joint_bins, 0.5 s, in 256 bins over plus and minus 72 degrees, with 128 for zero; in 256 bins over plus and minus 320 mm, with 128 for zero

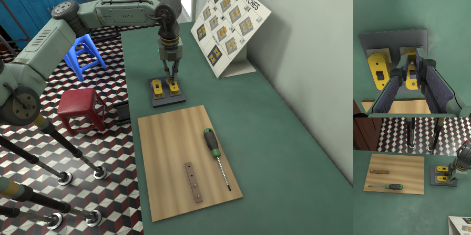R joints -76 98 81 99 -100 -98 62, 683 218 57, -1 -1 -100, 100 5 -1, 12. Torso joints 546. Camera 651 -358 552, 5 58 -81, 99 -11 -2

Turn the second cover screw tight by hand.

126 134 133 130 123 134 24 0 128
